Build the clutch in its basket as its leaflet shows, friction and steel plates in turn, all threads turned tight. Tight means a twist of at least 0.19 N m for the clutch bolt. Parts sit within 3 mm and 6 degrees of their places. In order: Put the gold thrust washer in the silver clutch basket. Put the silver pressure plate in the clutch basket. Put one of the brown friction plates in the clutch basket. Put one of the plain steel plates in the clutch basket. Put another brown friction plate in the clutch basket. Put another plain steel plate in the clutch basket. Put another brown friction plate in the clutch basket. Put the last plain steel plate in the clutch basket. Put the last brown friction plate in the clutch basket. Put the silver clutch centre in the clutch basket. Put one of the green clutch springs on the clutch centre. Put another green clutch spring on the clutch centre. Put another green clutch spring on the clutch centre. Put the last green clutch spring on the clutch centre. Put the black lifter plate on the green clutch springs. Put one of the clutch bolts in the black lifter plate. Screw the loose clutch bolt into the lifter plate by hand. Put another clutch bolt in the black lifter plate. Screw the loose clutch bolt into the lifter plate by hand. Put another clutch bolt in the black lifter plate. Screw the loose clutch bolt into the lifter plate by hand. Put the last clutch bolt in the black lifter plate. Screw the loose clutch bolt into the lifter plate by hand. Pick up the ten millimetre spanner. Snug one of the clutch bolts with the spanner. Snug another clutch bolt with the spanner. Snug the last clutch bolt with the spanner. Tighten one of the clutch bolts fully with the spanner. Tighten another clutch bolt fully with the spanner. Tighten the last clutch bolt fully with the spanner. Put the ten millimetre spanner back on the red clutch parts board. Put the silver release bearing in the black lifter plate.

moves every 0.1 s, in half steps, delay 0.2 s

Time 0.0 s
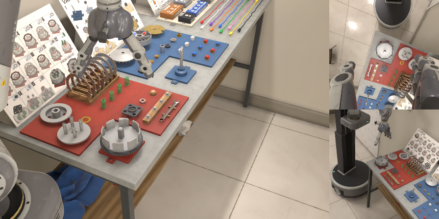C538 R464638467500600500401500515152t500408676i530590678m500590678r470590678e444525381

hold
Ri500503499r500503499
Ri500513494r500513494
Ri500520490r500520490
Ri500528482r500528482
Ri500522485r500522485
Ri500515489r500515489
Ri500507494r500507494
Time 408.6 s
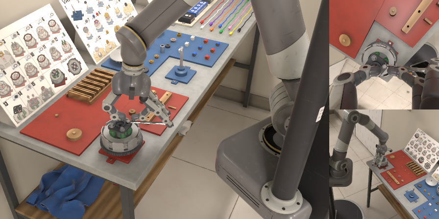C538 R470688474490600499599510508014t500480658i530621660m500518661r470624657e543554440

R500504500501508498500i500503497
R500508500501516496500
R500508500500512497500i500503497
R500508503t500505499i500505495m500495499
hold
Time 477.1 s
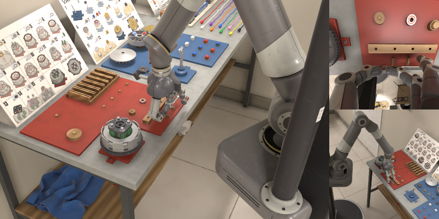C538 R497707504505600505547493588008t500483659i530595676m500514661r470595676e535560454

R500508500t500506497m500490495r500499500
R500502500t500499500m500501500r500501500
Rt500498500m500502500r500501500
Rt500496499m500504500
Rt500496500m500505500
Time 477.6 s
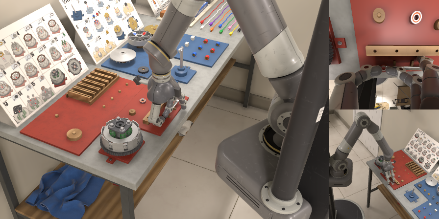C538 R497711504504600506547493588008t500482659i530595676m500514661r470595676e532562456

hold
Rm500504501
hold
hold
Rm500502501
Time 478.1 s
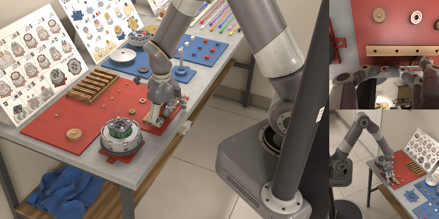C538 R497711504504600506547493588016t500478659i530595676m500518660r470596676e532562456

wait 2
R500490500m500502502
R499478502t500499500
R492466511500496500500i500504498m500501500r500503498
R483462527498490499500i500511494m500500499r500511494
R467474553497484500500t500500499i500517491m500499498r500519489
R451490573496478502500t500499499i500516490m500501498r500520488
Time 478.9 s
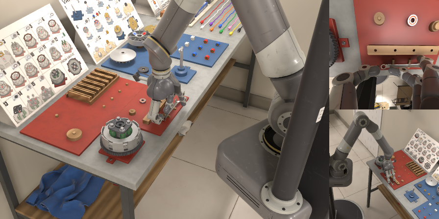C538 R496707505504600506546493588019t500478659i530595676m500521662r470596676e534561454

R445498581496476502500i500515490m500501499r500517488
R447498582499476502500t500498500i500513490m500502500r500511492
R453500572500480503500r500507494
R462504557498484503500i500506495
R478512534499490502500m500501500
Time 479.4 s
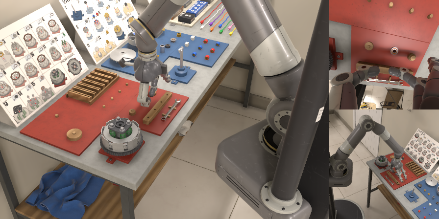C538 R483703524502600504528496596021t500477658i530618662m500521660r470621660e529567465

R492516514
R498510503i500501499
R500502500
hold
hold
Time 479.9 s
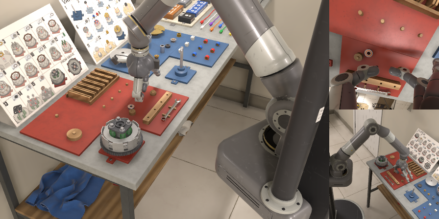C538 R478705532501600503520497598023t500476658i530624657m500522660r470624657e525573472

R497490498
R493482493500508500500
R476484478502530501500
R456492459500552500500
R446500452500560500500
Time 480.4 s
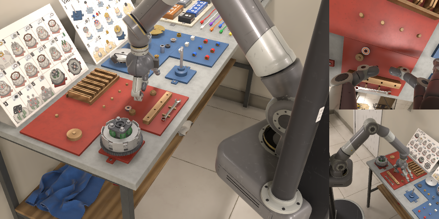C538 R477704531501600503522497597023t500476658i530624657m500522660r470624657e526572471

R451506455500556500500
R471512472500536500500
R488516489500516500500
R497512498
hold
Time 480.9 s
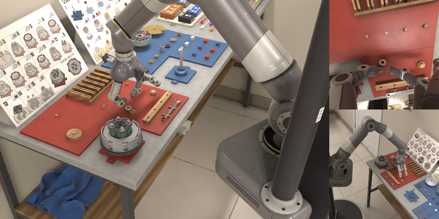C538 R466704521502600503564496576023t500476658i530624657m500522660r470624657e518574462

hold
hold
R502508501
R502516501
R500524500
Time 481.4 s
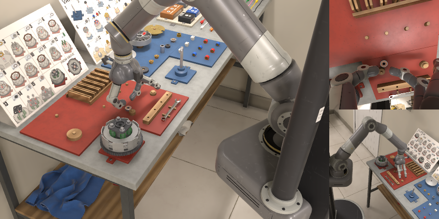C538 R465706520502600503566497575023t500476658i530624657m500522660r470624657e517575462

R500526500
R500522500
R501516498t500504500m500496500
R500508500t500505500m500495500
Rt500505500m500495500
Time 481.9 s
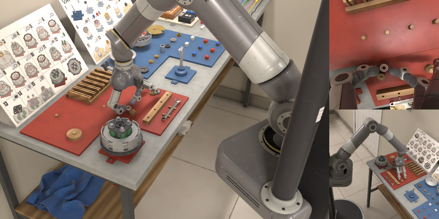C538 R465712520502600502566497575023t500476658i530624657m500522660r470624657e514578463

Rt500504500m500495500
Rt500499499m500498499
Rt500501498i500497503m500494497r500497503
Rt500504497i500494505m500491495r500493506
Rt500505497i500493506m500491495
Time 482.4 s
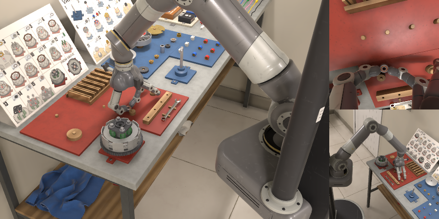C538 R465712520502600503566497575016t500479658i530624657m500518661r470624657e514578464

Rt500507497i500492506m500490495r500492506
R500498500i500492506r500492506
R500488500i500492506r500492506
R500472500i500492505r500492505
R501448498i500492505r500492505
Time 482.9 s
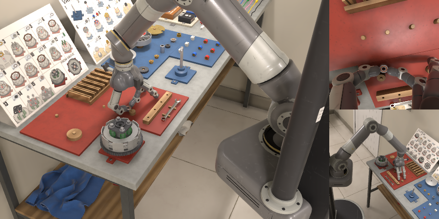C538 R465712520502600502566497575015t500479658i530614665m500518660r470614666e514578464

R502430494i500492505r500492505
R499424480500496500500i500492505r500492505
R498432462500494500500i500492504
R496450436500490500500i500493503
R496466416500486497500
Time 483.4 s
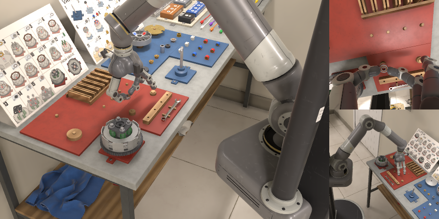C538 R465696517501600503564497576015t500479658i530602673m500518660r470602674e520571459

R495476403500486497500i500496502
R496482399498486499500
R496482399498484499500
R495482401498484499500
R495486411500486500500
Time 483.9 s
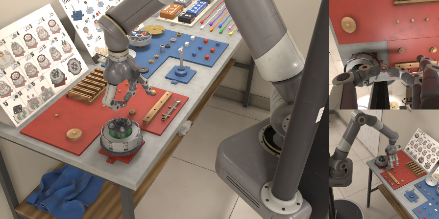C538 R465687492501600503554496584015t500479658i530595676m500518660r470600675e530562446

R497492424500488500500
R498504454498492499500
R500514483
R500512497
hold
